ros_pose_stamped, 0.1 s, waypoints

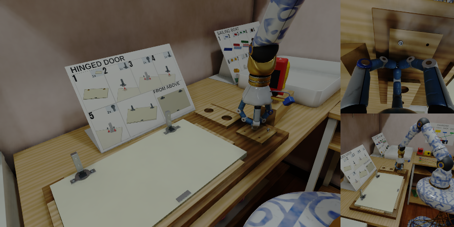R 417 -307 32, 1 -1 -100, 43 90 0, 6, tips 0 -11 132, 9 6 132, -9 5 132. Base. Camera 136 256 416, 69 -54 -48, -65 -76 -9
pose: {position: {x: 0.4169, y: -0.3071, z: 0.0320}, orientation: {x: 0.222, y: 0.975, z: -0.002, w: 0.003}}
gripper: {position: 0.0059}
thumb: {thumb_x: 0.0000, thumb_y: -0.0112, thumb_z: 0.1321}
index: {index_x: 0.0094, index_y: 0.0056, index_z: 0.1318}
middle: {middle_x: -0.0093, middle_y: 0.0052, middle_z: 0.1319}
base: {forward: 0.0000, left: 0.0000, turn_left: 0.000}

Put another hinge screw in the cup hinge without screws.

pose: {position: {x: 0.4168, y: -0.3071, z: 0.0321}, orientation: {x: 0.222, y: 0.975, z: -0.002, w: 0.003}}
gripper: {position: 0.0035}
thumb: {thumb_x: 0.0000, thumb_y: -0.0102, thumb_z: 0.1316}
index: {index_x: 0.0078, index_y: 0.0049, index_z: 0.1306}
middle: {middle_x: -0.0078, middle_y: 0.0044, middle_z: 0.1307}
base: {forward: 0.0001, left: -0.0003, turn_left: 0.000}
